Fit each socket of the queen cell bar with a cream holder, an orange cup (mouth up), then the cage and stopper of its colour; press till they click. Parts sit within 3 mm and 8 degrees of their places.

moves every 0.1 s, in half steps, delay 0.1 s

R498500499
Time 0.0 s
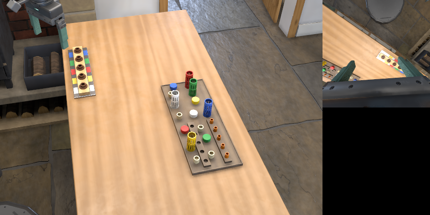C545 R417676501500600500420500560110e336607457

B501499496
B504497487
B509495474
B513492461
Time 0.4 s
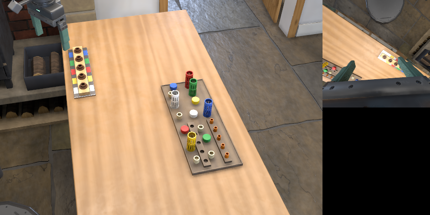C545 R420676498500600500422500562110e337607457

R502500501 B516489450
B518487441
B521485434
B522484428
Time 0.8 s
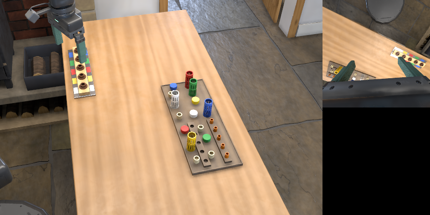C545 R437676484500600500433500574110e348607456

B523484426
B523484426
B522484429
B521485433
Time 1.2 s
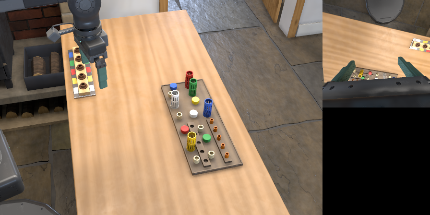C545 R457676459500600500451500587110e363607452

B519487440
B516489449
B512492460
B508495472
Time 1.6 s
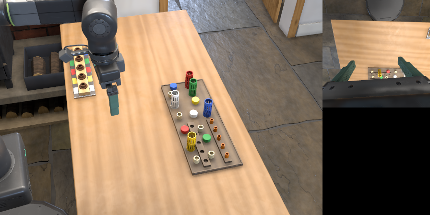C545 R468676437500600500467500594110e375607446

B504497486
hold
hold
hold
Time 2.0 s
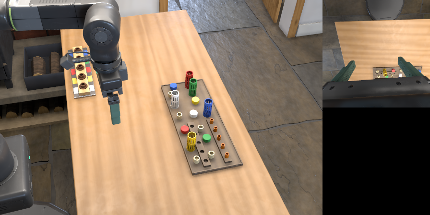C545 R469676432500600500471500596110e378607444

hold
hold
R513512504500500500460
R533528508500500500460
R555546513500500500460
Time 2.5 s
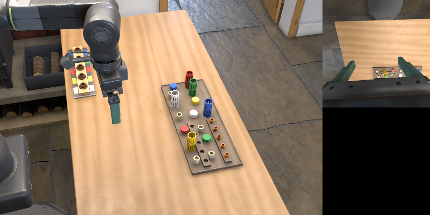C545 R470677432500600500471500596110e379607444

R566558516
R576566519
R580570520501500498460
R581572521501500498460
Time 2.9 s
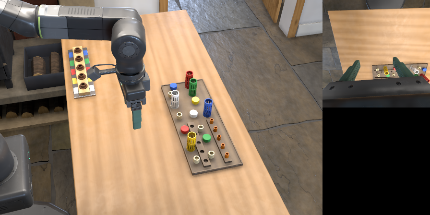C545 R484689435499600500471500596074e395610445

R581570521501500498477
R581570521
R581570521
R580572520
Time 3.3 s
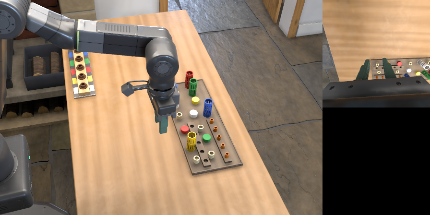C545 R503705439499600500471500596032e415618448

R578572518
R574568519
R566564516
R550554513
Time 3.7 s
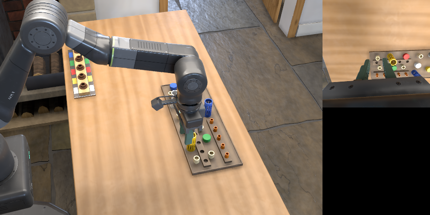C545 R521721443499600500471500596032e434631451

R532540510
R515520505
R502506501
hold
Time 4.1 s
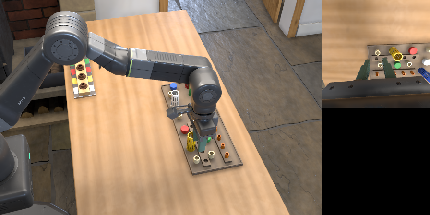C545 R529731445500600500471500596032e442639452

hold
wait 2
R497496501
R496496501
hold
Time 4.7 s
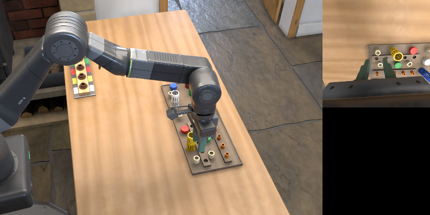C545 R529731445500600500471500596032e442639452

hold
hold
R497524503
R498550506
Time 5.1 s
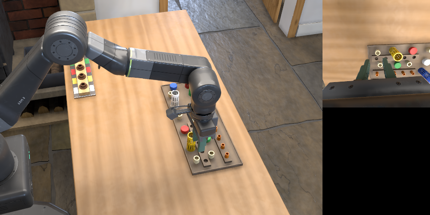C545 R529731445500600500471500596032e442639452

R498564508
R498558508
R497536503
hold
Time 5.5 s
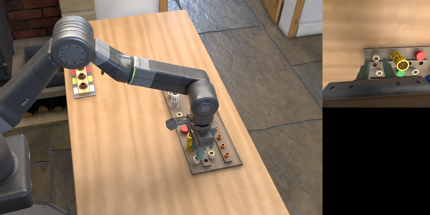C545 R528744447500600500471500596032e446643453

hold
hold
R497516501
R497534501498500499500
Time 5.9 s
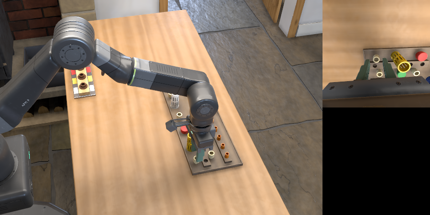C545 R529745447500600500471500596032e446643453

R497532501
R498518499500500500500
R498506499
hold
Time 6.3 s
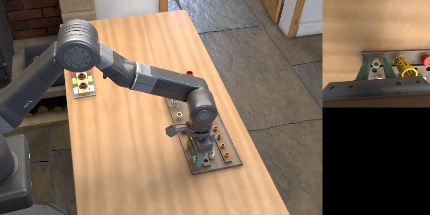C545 R528751447500600500471500596032e448646454

R497498501500500500468
hold
hold
hold
hold
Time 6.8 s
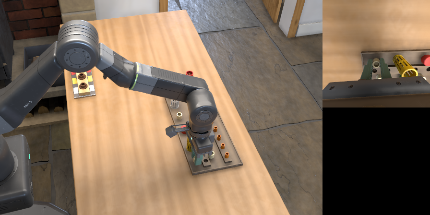C545 R528751447500600500471500596018e448646454

hold
R498478499
R498456499
R496432501
R489422507
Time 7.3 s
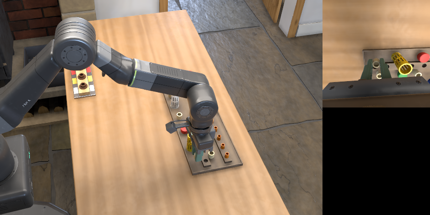C545 R528745447500600500471500596018e447644453

R463436531
R433462555
R417480566
R414488568
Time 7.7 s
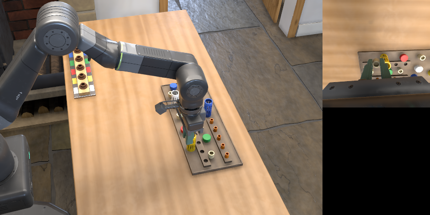C545 R519733455500600500471500596018e437635456

R414494568
R416498568
R416500568
R414500568
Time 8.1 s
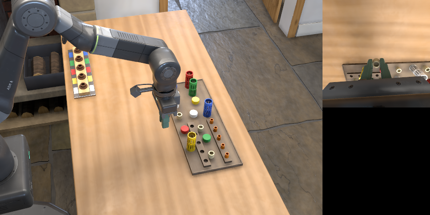C545 R501733470500600499471501596018e424625461

R415500566
R415500566
R417502566
R414502568
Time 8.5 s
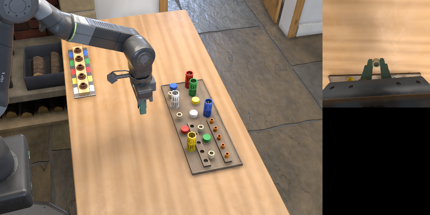C545 R482733485500600499471501596018e412619466

R414502568
R415502566
R417504566
R417506566
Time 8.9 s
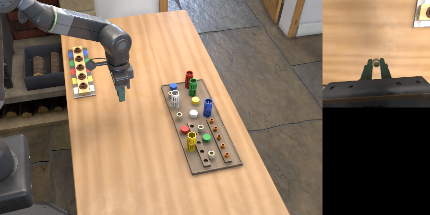C545 R464734501500600499471501596018e401616471

R417506564
R415506564
R415508566
R417510564
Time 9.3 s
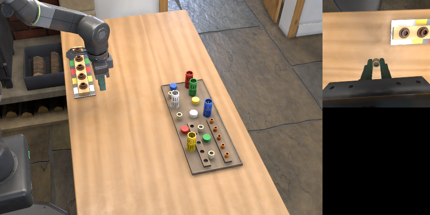C545 R446736516500600499471501596018e392614475

R422514562
R431518554
R448520540
R465522527
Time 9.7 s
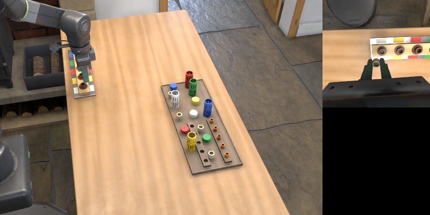C545 R430739529500600499471501596018e386615481

R484514512
hold
R501498498
hold
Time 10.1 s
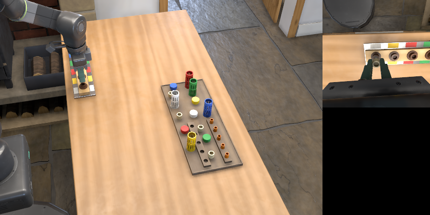C545 R427742532500600500471500596018e385616484

hold
hold
hold
R501500496
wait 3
R499508497
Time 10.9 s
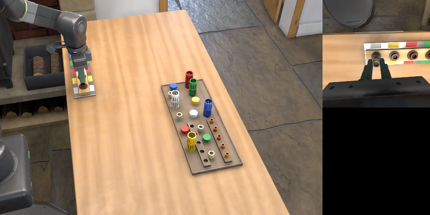C545 R427742532500600500471500596018e385616484

R497516497
R499518497
R499514497
R499512497
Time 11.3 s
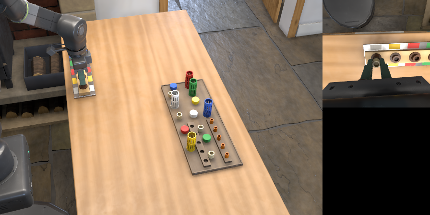C545 R427745532500600500471500596018e386617486

R499516496
R499524496
R499530497
R499528497
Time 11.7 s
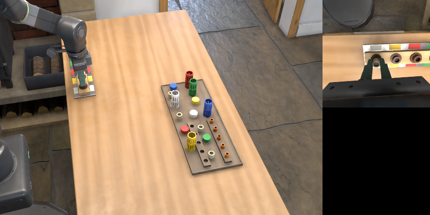C545 R427747531500600500471500596018e386617487

hold
hold
R499512497499500502515
R499504497
R499502496
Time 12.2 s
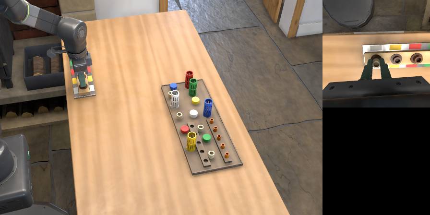C545 R427747531500600500470500596020e386618487

hold
hold
hold
R500498500
hold
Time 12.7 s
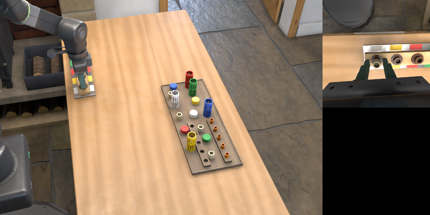C545 R427747531500600500470500596033e387618487

hold
hold
R501478496
R506458494
R525446480
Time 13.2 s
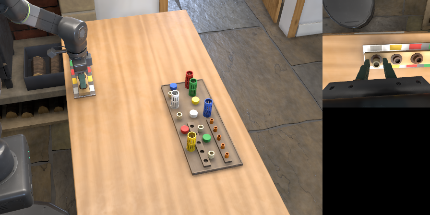C545 R427746531500600500470500596033e386617486

R549446465
R570454450
R583466442
R590476438
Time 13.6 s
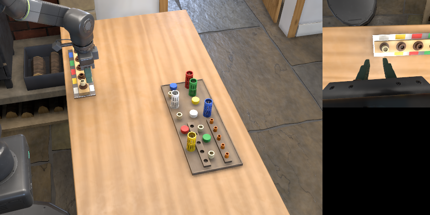C545 R436735524499600500471500596033e387614477

R591484436
R591488436
R593492437
R592494434
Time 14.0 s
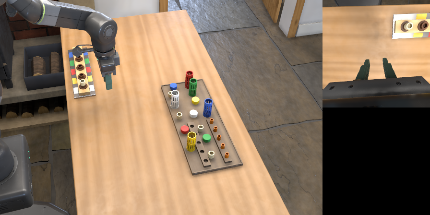C545 R456730511499600500471499596033e395614473

R591496436
R591496436
R591498436
R591500436
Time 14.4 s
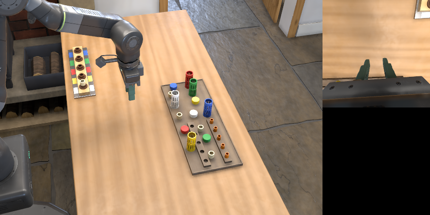C545 R477730497499600500470499596033e406618470

R590500438
R590500438
R591500436
R591502436
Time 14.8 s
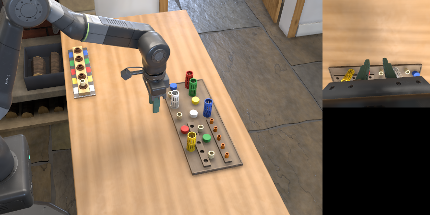C545 R497730482499600500470500596033e419624467

R588504437
R588508437
R590510438
R590512438
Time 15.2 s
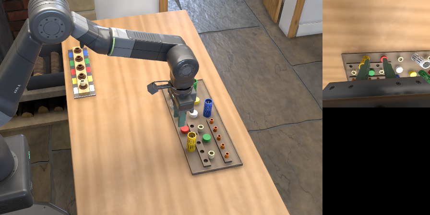C545 R517731468499600500470500596033e434633462

R588518439
R577530446
R562542456
R535546475
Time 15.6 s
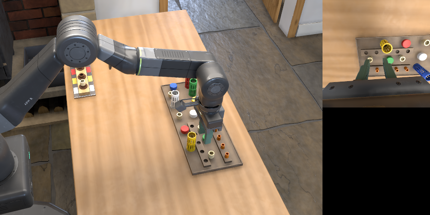C545 R536736455499600500470500596033e449647457

R509544492
R497526501
hold
hold
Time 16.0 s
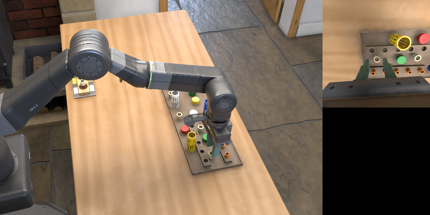C545 R541745451499600500470500596033e454654456

hold
hold
R497498503
hold
hold
